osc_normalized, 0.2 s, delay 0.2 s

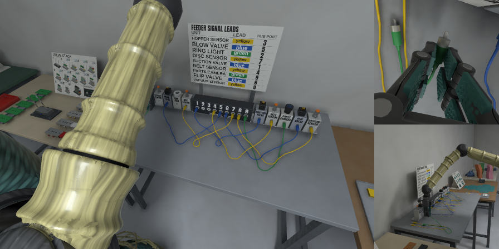R 786 136 75, 0 0 -100, 2 -100 0, 14. Base. Camera 114 -407 722, 64 30 -70, 37 -93 -7

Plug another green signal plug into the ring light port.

[0.063, -0.272, -0.008, 0.000, 0.000, 0.000, 1.00, 0.000, 0.000, 0.000]
